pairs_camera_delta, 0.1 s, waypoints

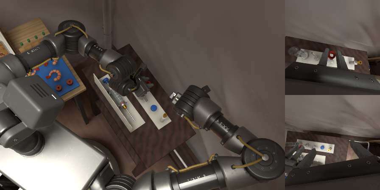R 175 40 1042, 15 1 99, 81 57 -13, 110. L 26 -56 1172, 51 -7 86, 54 80 -26, 25. Base. Camera 1248, 10 -35 -93

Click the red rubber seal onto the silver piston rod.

R: position x=+0 y=+0 z=+0 | L: position x=-31 y=-47 z=+4 rotation rx=+1.5 ry=-5.7 rz=-12.6 grip=-25 | base forward=+0 left=+0 turn_left=+0.0
